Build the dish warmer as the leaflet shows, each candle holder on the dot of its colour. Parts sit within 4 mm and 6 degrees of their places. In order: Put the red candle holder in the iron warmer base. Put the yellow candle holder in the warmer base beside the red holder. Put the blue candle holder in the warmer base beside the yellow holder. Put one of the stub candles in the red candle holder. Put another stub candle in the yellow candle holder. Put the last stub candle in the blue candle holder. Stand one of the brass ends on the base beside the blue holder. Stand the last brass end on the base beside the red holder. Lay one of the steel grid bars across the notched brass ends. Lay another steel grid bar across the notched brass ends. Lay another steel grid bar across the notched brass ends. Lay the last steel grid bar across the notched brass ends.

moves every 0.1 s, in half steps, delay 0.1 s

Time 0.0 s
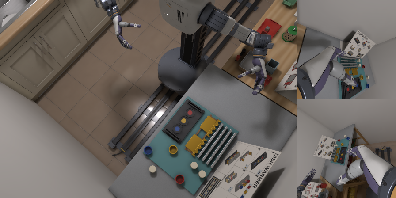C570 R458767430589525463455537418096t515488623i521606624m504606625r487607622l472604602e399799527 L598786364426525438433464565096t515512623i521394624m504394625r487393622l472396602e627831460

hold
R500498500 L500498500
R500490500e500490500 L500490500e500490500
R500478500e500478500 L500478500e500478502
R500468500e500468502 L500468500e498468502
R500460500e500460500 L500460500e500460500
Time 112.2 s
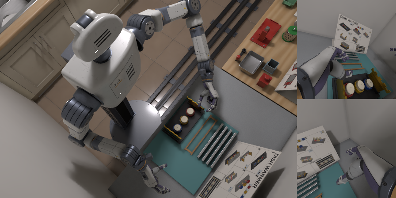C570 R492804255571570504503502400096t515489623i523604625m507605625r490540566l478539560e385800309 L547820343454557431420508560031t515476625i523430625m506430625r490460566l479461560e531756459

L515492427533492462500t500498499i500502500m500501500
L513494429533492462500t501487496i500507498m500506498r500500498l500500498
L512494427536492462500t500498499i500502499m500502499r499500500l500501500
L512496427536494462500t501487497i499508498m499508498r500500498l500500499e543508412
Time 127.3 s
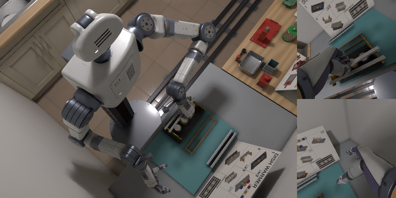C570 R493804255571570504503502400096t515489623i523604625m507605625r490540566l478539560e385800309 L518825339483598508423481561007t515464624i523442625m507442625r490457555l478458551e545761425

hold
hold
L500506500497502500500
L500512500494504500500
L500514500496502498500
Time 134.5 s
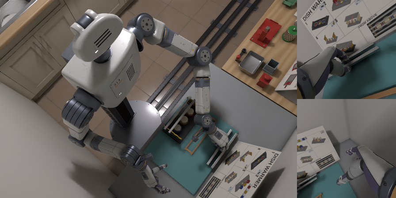C570 R493804255571570504503502400096t515489623i523604625m507605625r490540566l478539560e385801309 L568847297517597480425526561007t515464624i523442625m506442625r490460563l479461557e539772398

L500424500t502478491l501499498
L500410503r500500497l500500498e532456520
L497402505501500502500e534448519
L482410515504500505500r500499497l500500498e529452525
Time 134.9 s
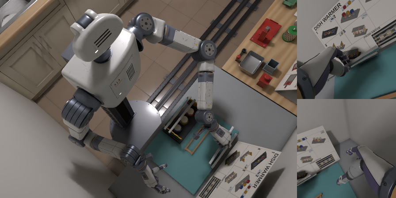C570 R493804255571570504504502400096t515489623i523604625m507605625r490540566l478539560e385800309 L567827298517597480425526561007t515464624i523442625m506443625r490460559l479460554e546762402

L456432534509500511500e523462533
L439460551513500515500e515474537
L430484559514500517500r499499498l500499499e507486536
L423498564515500518500e503492534
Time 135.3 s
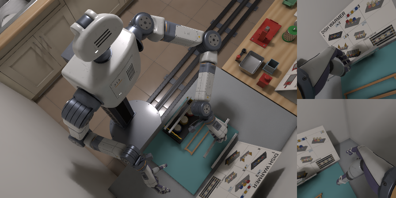C570 R492804255571570504504502400096t515489623i523604625m507605625r490540566l478539560e385800309 L555817308507599488423513562007t515464624i523442625m506443625r490459557l479460552e549756410

L423504564515500518500e501496533
L422506563517500520500t501478491r500498499l500499499e499500530
L421506564517500520500e498500528
L423506564515498518500e498500525
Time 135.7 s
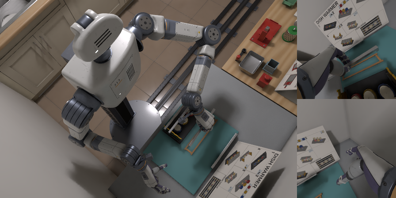C570 R493804255571570504504502400096t515489623i523604625m507605625r490540566l478539560e385800309 L538818322494600499422496563007t515464624i523442625m506442625r490457556l478458551e549756417

L423508564515498518500e496502524
L439516551513500515500
L462534529509500511500
L483534511
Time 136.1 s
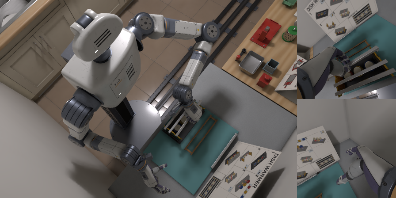C570 R492804255571570504504502400096t515489623i523604625m507605625r490540566l478539560e385800309 L524822334483598508423482561007t515464624i523442625m506442625r490457556l478458551e548758421

L495518504
L500504500
hold
hold
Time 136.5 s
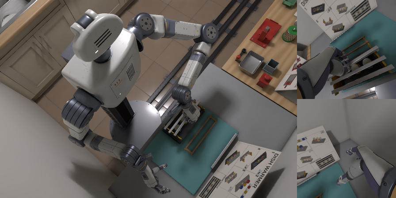C570 R493804255571570504503502400096t515489623i523604625m507605625r490540566l478539560e385800309 L524824334482598508423481561007t515464624i523442625m506442625r490457556l478458551e547759421

hold
hold
L497506500499504498500
L494512500495508497500
L496514501496506498500
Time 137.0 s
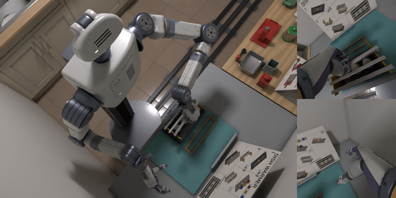C570 R493804255571570504503502400096t515489623i523604625m507605625r490540566l478539560e385800309 L523825334483598508424482563007t515464624i523442625m506442625r490457556l478458551e546760422

L498512501
L500510500
L500510497
L505508496497500497500
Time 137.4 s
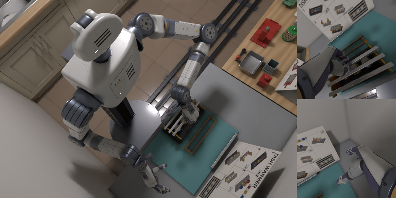C570 R492804255571570504503502400096t515489623i523604625m507605625r490540566l478539560e385800309 L523828334484598507425483564007t515464624i523442625m506442625r490457556l478458551e546760422

L505504496494500492500
L500504500488500486500
L497504503485500482500
L497502505483500480500e490512513
